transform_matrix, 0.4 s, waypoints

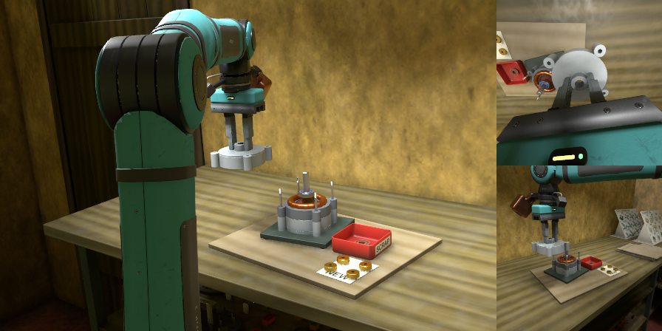R 670 268 215, 0 0 -100, -2 100 0, 29. Camera -375 -445 509, 80 54 -26, 54 -84 -7
matrix: -1.000 -0.017 -0.003 0.670 -0.017 1.000 0.001 0.268 0.003 0.001 -1.000 0.215; gripper: 0.029

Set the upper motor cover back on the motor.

matrix: -1.000 -0.017 -0.001 0.720 -0.017 1.000 -0.004 0.137 0.001 -0.004 -1.000 0.209; gripper: 0.000
